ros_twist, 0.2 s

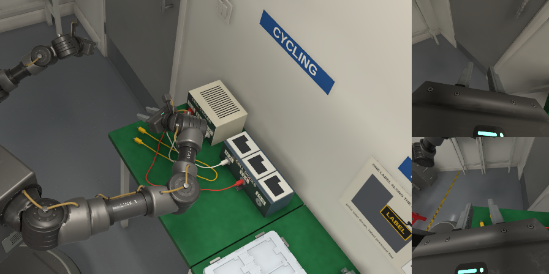R 646 -104 161, 6 88 -48, 100 -6 1, 34. L 769 284 170, 80 23 -55, 27 -96 0, 34. Base. Camera -216 -777 1486, 55 27 -79, 59 -80 14

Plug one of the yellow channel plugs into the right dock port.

right_twist: {linear: {x: 0.081, y: 0.009, z: -0.214}, angular: {x: -0.22, y: 0.01, z: 0.27}}
right_gripper: {position: 0.034}
left_twist: {linear: {x: 0.000, y: 0.000, z: 0.000}, angular: {x: 0.00, y: 0.00, z: 0.00}}
left_gripper: {position: 0.034}
cmd_vel: {linear: {x: 0.000, y: 0.000}, angular: {z: 0.00}}
